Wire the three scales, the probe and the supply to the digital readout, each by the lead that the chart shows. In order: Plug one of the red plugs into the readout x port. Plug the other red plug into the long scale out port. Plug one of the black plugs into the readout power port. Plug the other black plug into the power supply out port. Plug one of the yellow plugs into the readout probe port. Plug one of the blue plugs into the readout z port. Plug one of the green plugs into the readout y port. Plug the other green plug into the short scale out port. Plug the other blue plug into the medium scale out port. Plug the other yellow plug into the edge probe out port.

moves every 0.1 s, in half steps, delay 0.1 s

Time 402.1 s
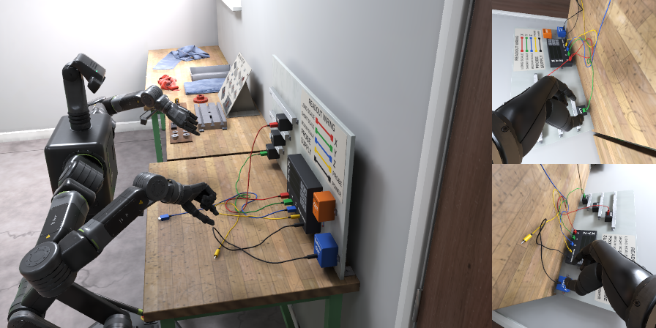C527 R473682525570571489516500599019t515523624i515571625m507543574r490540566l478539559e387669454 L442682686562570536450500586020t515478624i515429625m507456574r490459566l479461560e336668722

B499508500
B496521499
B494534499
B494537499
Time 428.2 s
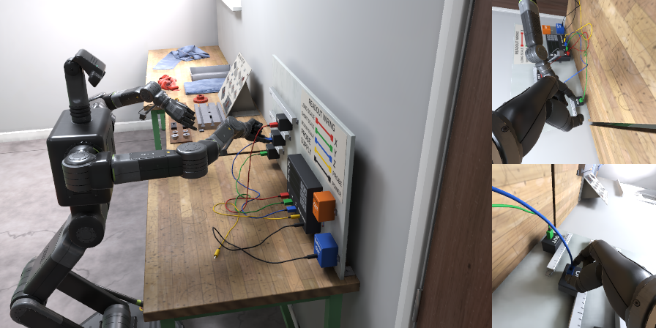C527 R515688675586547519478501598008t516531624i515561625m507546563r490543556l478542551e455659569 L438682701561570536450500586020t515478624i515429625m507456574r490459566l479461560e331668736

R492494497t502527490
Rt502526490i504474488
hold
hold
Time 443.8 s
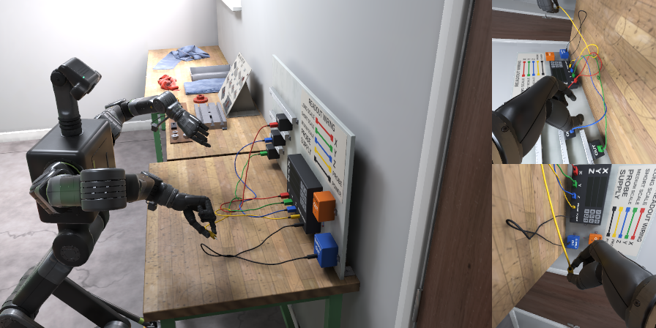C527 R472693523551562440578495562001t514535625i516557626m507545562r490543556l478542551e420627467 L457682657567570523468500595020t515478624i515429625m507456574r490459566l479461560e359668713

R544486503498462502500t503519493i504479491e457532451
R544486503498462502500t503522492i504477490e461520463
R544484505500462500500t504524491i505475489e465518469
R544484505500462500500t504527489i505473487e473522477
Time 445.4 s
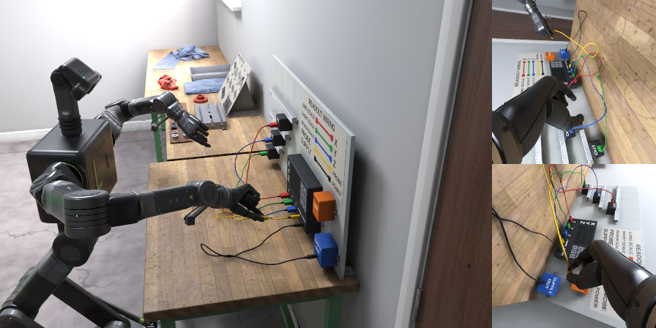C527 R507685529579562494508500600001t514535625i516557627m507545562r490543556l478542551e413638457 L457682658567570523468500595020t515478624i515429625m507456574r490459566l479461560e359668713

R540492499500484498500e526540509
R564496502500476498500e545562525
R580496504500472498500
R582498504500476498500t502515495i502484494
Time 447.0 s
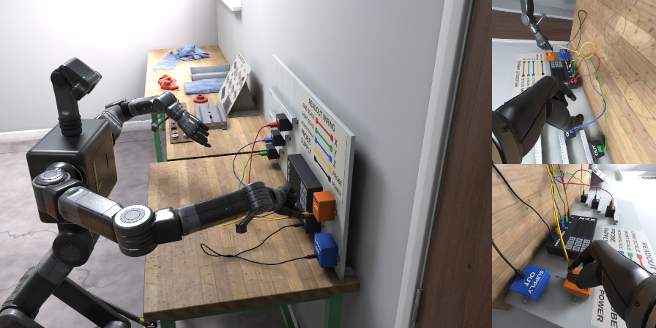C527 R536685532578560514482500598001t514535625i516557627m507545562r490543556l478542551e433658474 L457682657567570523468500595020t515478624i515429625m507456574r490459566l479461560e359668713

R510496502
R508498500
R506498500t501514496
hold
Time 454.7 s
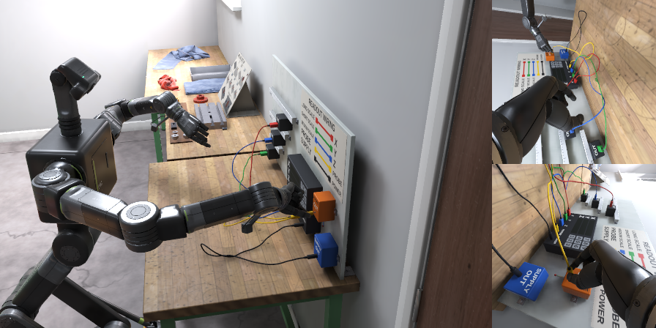C527 R539685533579559515481500598001t514535625i516556626m507545562r490543556l478542551e436658478 L457682657567570523468500595020t515478624i515429625m507456574r490459566l479461560e359668713

hold
hold
R498502498
R492502496
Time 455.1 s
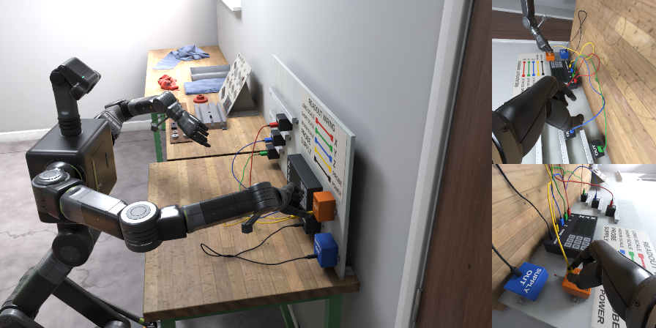C527 R539685533579559515481500598000t514535625i516556626m507545562r490543556l478542551e436658478 L457682657567570523468500595020t515478624i515429625m507456574r490459566l479461560e359668713

R494502494
R496500490t506524490i505476489
R500500492t506527489i505474488
R504500494
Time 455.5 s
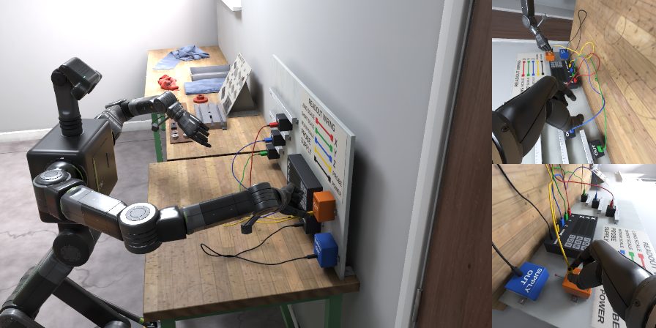C527 R539685532579559515481500598000t512536624i516557626m507545562r490543556l478542551e435658477 L457682658567570523468500595020t515478624i515429625m507456574r490459566l479461560e359668713

R506500496
R508500496
hold
hold
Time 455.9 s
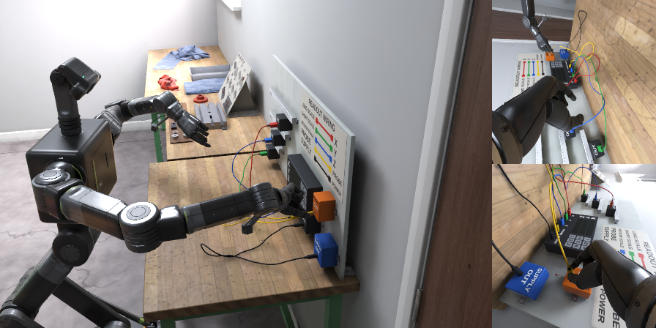C527 R539685532579560516481500598000t513536624i516557626m507545562r490543556l478542551e436658478 L456682657567570523468500595020t515478624i515429625m507456574r490459566l479461560e359668713

hold
R500500494
R494500494
R492500502
R492500510
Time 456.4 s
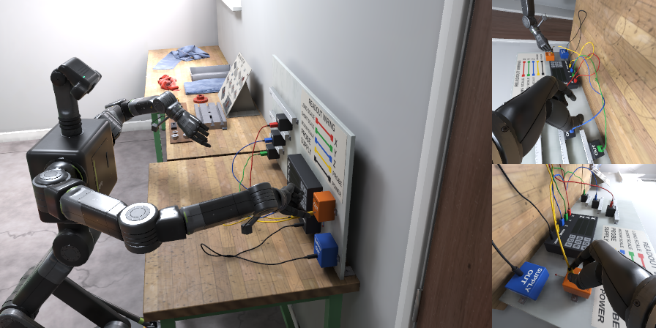C527 R539685532579559515481500598000t512536624i516557626m507545562r490543556l478542551e435658477 L457682658567570523468500595020t515478624i515429625m507456574r490459566l479461560e359668713

R496498512
R502498510
R504498508
R504498506
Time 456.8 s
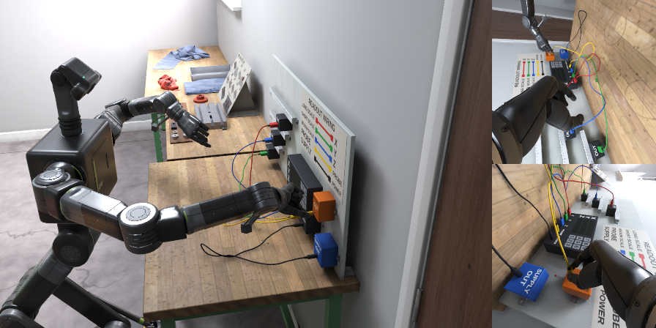C527 R539685533579559515482500598000t513536625i516556626m507545562r490543556l478542551e435658477 L457682657567570523468500595020t515478624i515429625m507456574r490459566l479461560e359668713

R504500506
R504500506
hold
hold
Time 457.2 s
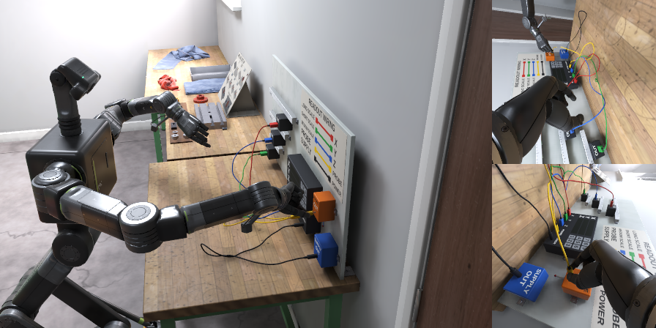C527 R539685533579559515481500598000t514536625i516556626m507545562r490543556l478542551e436658478 L457682657567570523468500595020t515478624i515429625m507456574r490459566l479461560e359668713

R498500504
R492500502
R492494502
R492490504
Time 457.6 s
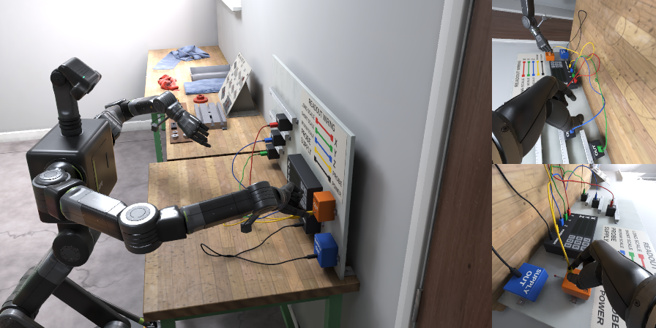C527 R539685533579559515482500598000t514536625i516556626m507545562r490543556l478542551e435658477 L457682657567570523468500595020t515478624i515429625m507456574r490459566l479461560e359668713

R496488506e502486502
R502492506e504490508
R504492506
R504494504
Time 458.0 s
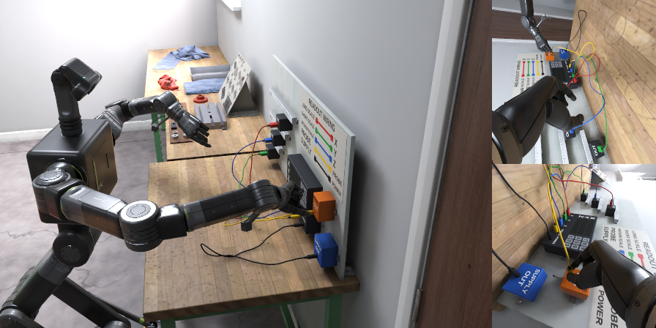C527 R539684533579560515481500598000t515536625i516556626m507545562r490543556l478542551e436657478 L457682657567570523468500595020t515478624i515429625m507456574r490459566l479461560e359668713

R504496504
hold
hold
R496496502
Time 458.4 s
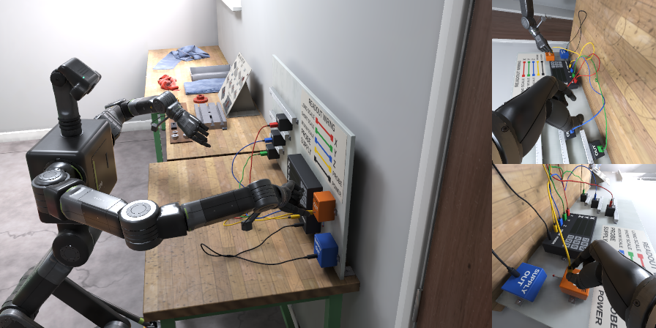C527 R539684533579560515481500598000t516535625i516556626m507545562r490543556l478542551e436657478 L457682657567570523468500595020t515478624i515429625m507456574r490459566l479461560e359668713

R492496500
R494496492
R496494484
R500492486t502526489
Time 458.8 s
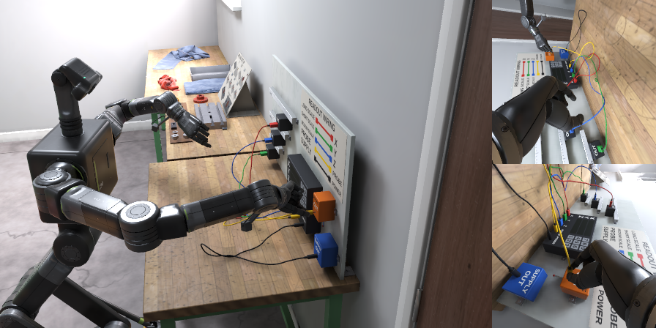C527 R539684533579560515481500598000t515536625i516557626m507545562r490543556l478542551e435657477 L457682657567570523468500595020t515478624i515429625m507456574r490459566l479461560e359668713

R504494492
R506494496
R508494496
hold
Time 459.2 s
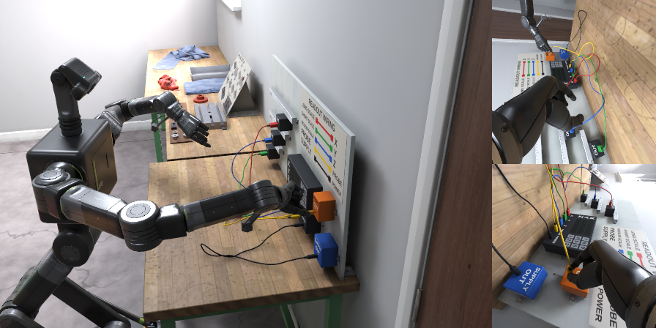C527 R539684532579560516480500598000t513536624i516556626m507545562r490543556l478542551e436657478 L457682658567570523468500595020t515478624i515429625m507456574r490459566l479461560e359668713

R506496496
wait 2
R504498498t505531486i506468484
R504502500t506532486i507467483
R502502502t506532485
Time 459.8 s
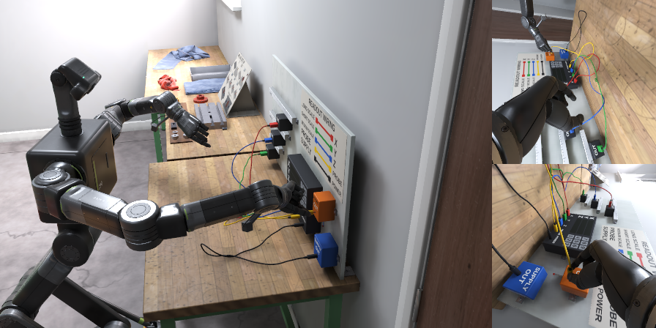C527 R539684532579560516480500598000t513536624i516556626m507545562r490543556l478542551e436657478 L457682657567570523468500595020t515478624i515429625m507456574r490459566l479461560e359668713

R502502504
R504500502
R506498502
R508498502
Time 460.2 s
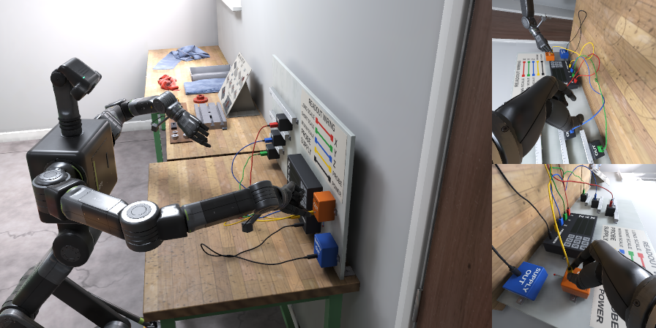C527 R540684533579560515481500598000t514536625i516556626m507545562r490543556l478542551e436658478 L457682657567570523468500595020t515478624i515429625m507456574r490459566l479461560e359668713

R510498502
R512498502
R512498502
hold
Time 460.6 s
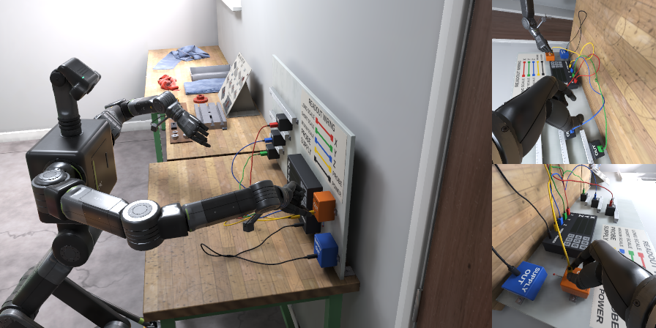C527 R540684533579560515481500598000t514536625i516556626m507545562r490543556l478542551e437658480 L456682657567570523468500595020t515478624i515429625m507456574r490459566l479461560e359668713

R510500500
hold
hold
hold
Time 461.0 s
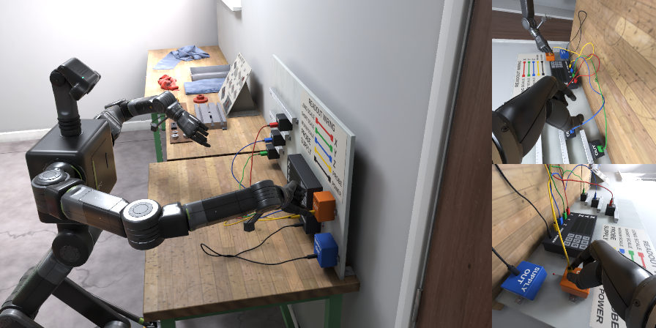C527 R541684533579560515481500598000t515536625i516556626m507545562r490543556l478542551e437658480 L456682657567570523468500595020t515478624i515429625m507456574r490459566l479461560e359668713

R510502500t503534484i507466481
R512502500t503534483i507465480
R514504500
R514504500
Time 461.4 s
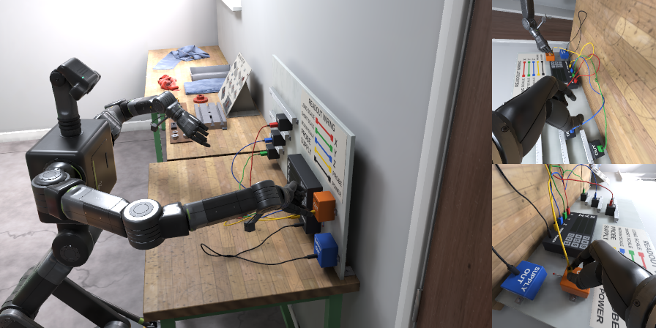C527 R541684533579560515481500598000t514536624i516556626m507545562r490543556l478542551e437658481 L456682657567570523468500595020t515478624i515429625m507456574r490459566l479461560e359668713

R512504502
R514504504
hold
R512502502
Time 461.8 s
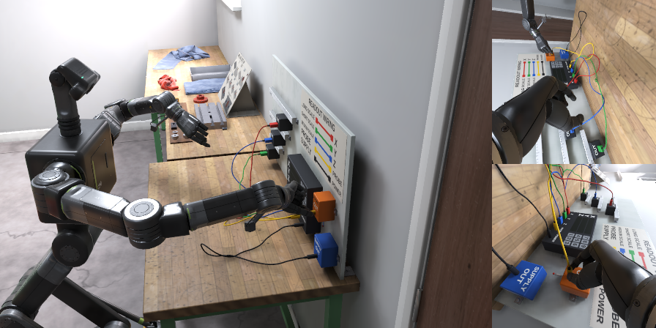C527 R541684533579560515481500598000t514536624i517555626m507545562r490543556l478542551e438658481 L456682657568570523468500595020t515478624i515429625m507456574r490459566l479461560e359668713

R512502500
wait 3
R514502500
R514502502
hold
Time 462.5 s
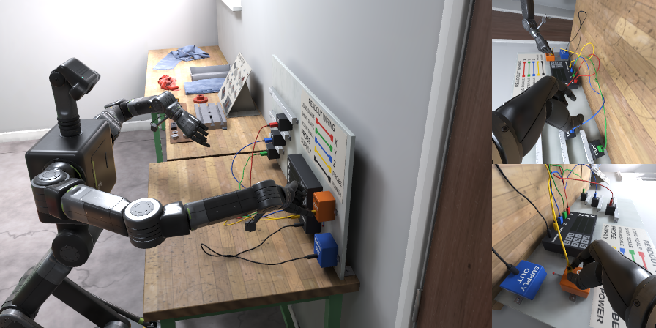C527 R542684533579560515481500598000t514536624i517556626m507545562r490543556l478542551e438658482 L456682657567570523468500595020t515478624i515429625m507456574r490459566l479461560e359668713

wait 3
R508502500t504531486i506469484
R502502500t503528488i505472486
R500504500t503526490i505474488
R496502498t503525490i505476489
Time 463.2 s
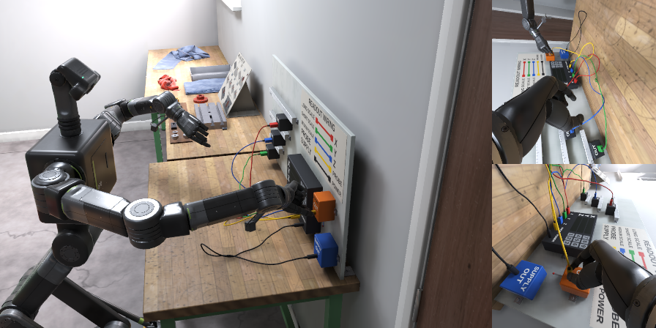C527 R541684533579560515481500598000t514536624i516556626m507545562r490543556l478542551e438658481 L456682657567570523468500595020t515478624i515429625m507456574r490459566l479461560e359668713

R496502498t503524491i504477490
Rt504523491i504478490
R496500500
Rt504522492i503478491
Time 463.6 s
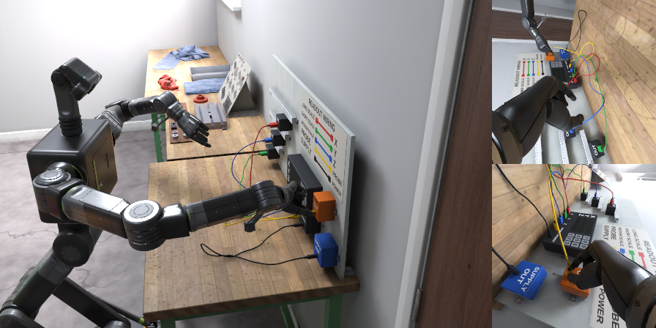C527 R541684533579559515481500598000t513535625i517556626m507545562r490543556l478542551e437658480 L457682657567570523468500595020t515478624i515429625m507456574r490459566l479461560e359668713

hold
hold
R498498498500500500500
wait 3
R498498498
hold
hold
